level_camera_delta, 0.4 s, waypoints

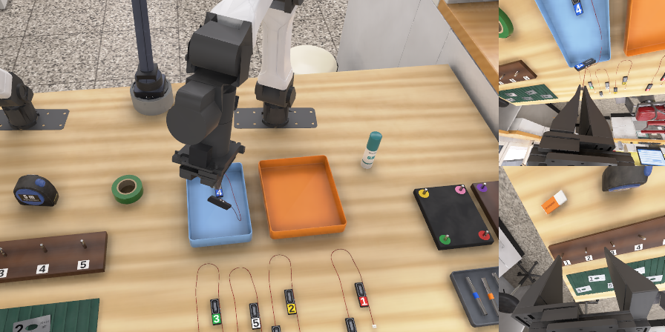R -514 645 423, -3 100 6, 100 2 5, 75. L -48 615 466, -12 94 -32, 94 0 -35, 6. Camera 1566, 1 77 63, 100 -1 0

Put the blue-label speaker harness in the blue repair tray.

R500500500 L478582530524511490497
